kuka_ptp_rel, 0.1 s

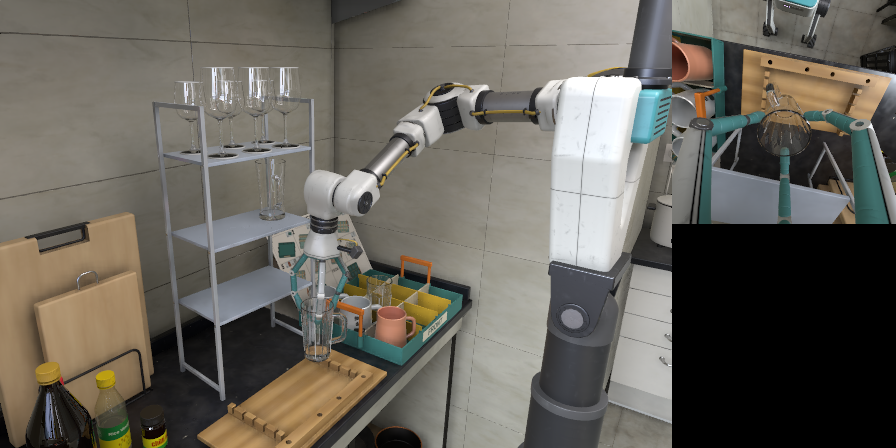R joints 88 13 -117 100 77 -64 18, 537 55 206, 9 0 -100, 29 96 2, 67, tips 0 -38 198, 34 21 199, -35 22 199. Torso joints 548. Base. Camera -143 823 746, 60 -74 -31, -77 -63 1

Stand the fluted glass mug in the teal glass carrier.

PTP_REL {A1 1.17, A2 3.36, A3 0.16, A4 2.56, A5 0.20, A6 -0.03, A7 -2.47}
GRIP(52.0)
